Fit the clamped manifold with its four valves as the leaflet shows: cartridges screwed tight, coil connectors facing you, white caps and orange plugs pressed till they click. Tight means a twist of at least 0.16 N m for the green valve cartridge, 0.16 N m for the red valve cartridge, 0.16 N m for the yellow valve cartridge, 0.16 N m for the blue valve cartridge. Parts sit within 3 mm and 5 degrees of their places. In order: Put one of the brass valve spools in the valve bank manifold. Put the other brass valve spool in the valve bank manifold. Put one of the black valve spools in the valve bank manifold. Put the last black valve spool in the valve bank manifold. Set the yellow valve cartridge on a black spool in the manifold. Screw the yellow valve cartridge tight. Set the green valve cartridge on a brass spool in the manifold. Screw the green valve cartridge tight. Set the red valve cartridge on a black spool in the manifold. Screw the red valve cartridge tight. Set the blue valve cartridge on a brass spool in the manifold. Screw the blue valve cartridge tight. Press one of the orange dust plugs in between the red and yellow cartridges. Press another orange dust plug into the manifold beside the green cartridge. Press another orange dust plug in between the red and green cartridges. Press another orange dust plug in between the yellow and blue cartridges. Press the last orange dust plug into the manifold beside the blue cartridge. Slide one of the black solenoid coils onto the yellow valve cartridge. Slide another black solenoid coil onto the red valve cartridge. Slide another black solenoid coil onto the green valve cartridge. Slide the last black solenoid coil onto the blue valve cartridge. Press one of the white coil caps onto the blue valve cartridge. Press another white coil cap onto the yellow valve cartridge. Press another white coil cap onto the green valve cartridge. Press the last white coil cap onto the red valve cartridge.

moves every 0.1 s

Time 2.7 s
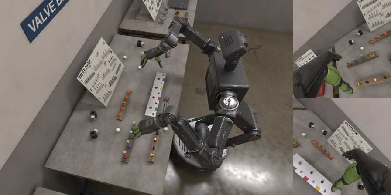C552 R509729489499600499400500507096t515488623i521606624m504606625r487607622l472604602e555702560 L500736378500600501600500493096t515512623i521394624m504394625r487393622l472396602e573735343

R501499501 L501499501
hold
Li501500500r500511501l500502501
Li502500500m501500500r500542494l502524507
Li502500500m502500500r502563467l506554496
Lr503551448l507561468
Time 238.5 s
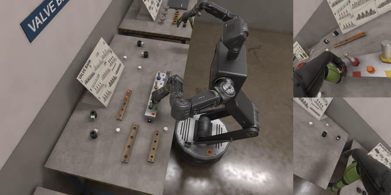C552 R577746619500600500403500524096t515488623i523606624m506606625r490540566l479539560e668732612 L517785461495600498597505522004t514464624i523446625m505444625r490457556l478458551e541711395

L501506499t501485495i498509497m500509497
L501507499
hold
L501506499
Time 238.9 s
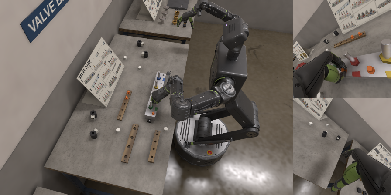C552 R578746619499600500403499524096t515488623i523606624m506606625r490540566l479539560e668732613 L517785461495600498597506522004t514464623i524447625m506443625r490457556l478458551e541711395

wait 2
L501505499t501492497i499505498m500505498
Lt500499500i500501500m500501500
Lt500502500i500498500m500498500
L501504499t500504500i500496500m500496500
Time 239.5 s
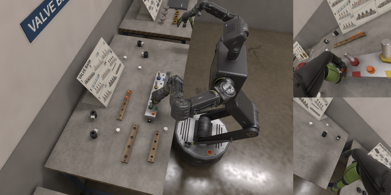C552 R578746619499600500403500524096t515488623i523606624m506606625r490540566l479539560e668732612 L517785461495600498597505522006t514465624i524446626m505443625r490457556l478458551e541712395

Lt500508500i500490500m500491501r500501502l500501501
L501501499t501509500i500487500m500489501r500503503l501503503
L501492499t501507501m501488502r500502506l500501504
L498480500t501503501i500496500m501492501r500501504l500501503e505488497
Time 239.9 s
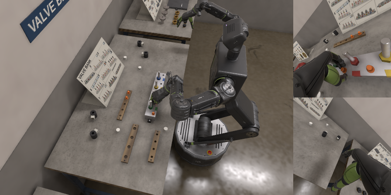C552 R577746619500600500403500524096t515488623i523606624m506606625r490540566l479539560e668732612 L517784461496600498597505522026t515473624i524433626m506433625r490460559l478460553e541711395

L490469502t500499501m501500500r500500503l500500505e507482498
L480465506i500501500m500503500r500500502e505482502
L465476511500499500500t500499500i500501500r500500502l501500504e497489511
L452491516500498500500r500500502e489498520
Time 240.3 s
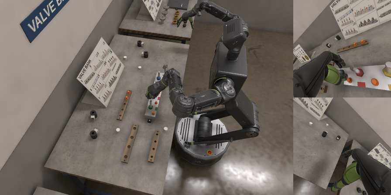C552 R578745619499600500403499524096t515488623i523606624m506606625r490540566l479539560e668732613 L508772464495600498597505523025t515473625i524433626m506433626r490460563l478461558e543705396

L446504517500498499500r500500502e485505526
L445511517501498500500r500500502e484508529
L447515517501498501500r500500502
L450518516500498501500
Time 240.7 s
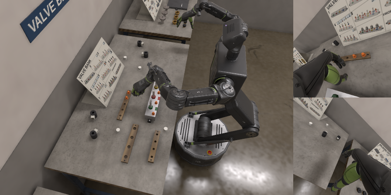C552 R577746619500600500403500524096t515488623i523606624m506606625r490540566l479539560e668732613 L485776472496600498597504526024t515473624i524434626m506433626r490460565l479461559e536708409

L453519515500498501500
L458519513501498501500e488517532
L471518508
L485515504
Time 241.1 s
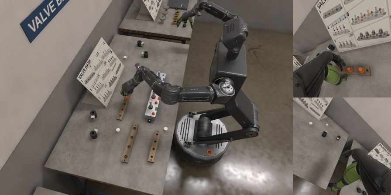C552 R577746619500600500403500524096t515488623i523606624m506606625r490540566l479539560e668732613 L467784478496600499596504528024t515473624i524434626m506433626r490460566l479461559e531715421

L495508500
L499502499
hold
hold
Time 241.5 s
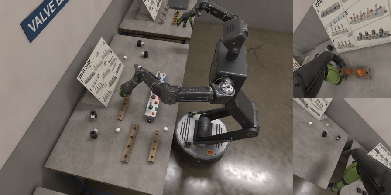C552 R577746619500600500403500524096t515488623i523606624m506606625r490540566l479539560e668732613 L465786478496600499596505528024t515473624i524434626m506433626r490460566l479461559e530716423

hold
hold
L502499499
hold
hold
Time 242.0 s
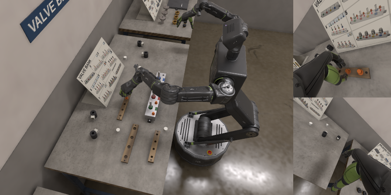C552 R577746619500600500403500524096t515488623i523606624m506606625r490540566l479539560e668732613 L466786478495600499596505528024t515473624i524434626m506433626r490460566l479461559e530716422

hold
L500507499t500495500i500506500m500506500
L499515499500499500500
L499517499t500495500i500506500m500506500
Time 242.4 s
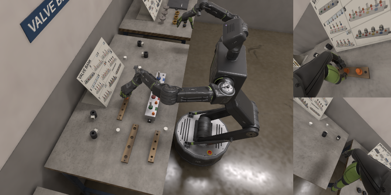C552 R577746619500600500403500524096t515488623i523606624m506606625r490540566l479539560e668732613 L465791478496600499596505529015t515469624i524439626m506438626r490460566l479461559e530718423

L500513500500500500500t500495500i500506500m500506500
L501507500t500496500i500506500m500506500
L500501499t500496500i500507500m500506500
Lt500499499i499502499m500501499
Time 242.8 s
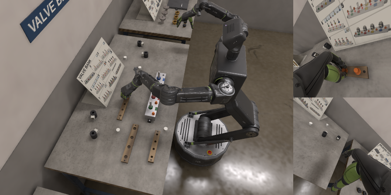C552 R577746619500600500403500524096t515488623i523606624m506606625r490540566l479539560e668732613 L465793479496600498596505529007t515466625i524444626m506444626r490460566l479461559e530721424

Lt501492497i499504498m500503497r500500499l500500499
Lt501485495i498506497m500506496r500500497l500500497
L501499499t502484495
Lt501488497i499506498m500506498r500500497
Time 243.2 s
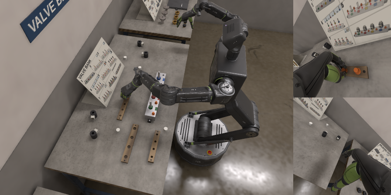C552 R577746619500600500403500524096t515488623i523606624m506606625r490540566l479539560e668732613 L465794479496600498596505529005t515464624i524444626m507443625r490460563l479460557e530721424

Lt501490497r500500497l501499498
Ll501499498
Lm499507497r500500497l501499498
L501497499r500500497l500500498
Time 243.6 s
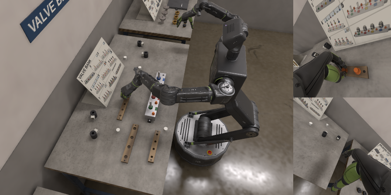C552 R577746619500600500403500524096t515488623i523606624m506606625r490540566l479539560e668732613 L465793479496600498596505529005t515464624i524444626m507443626r490460560l479459554e530721424

L502489499t502489496l500500498
L505478501r500499498l500500498e502487498
L519470507t502488496l500499498e504479496
L534467513500501500500i498507497r499499498e505476496
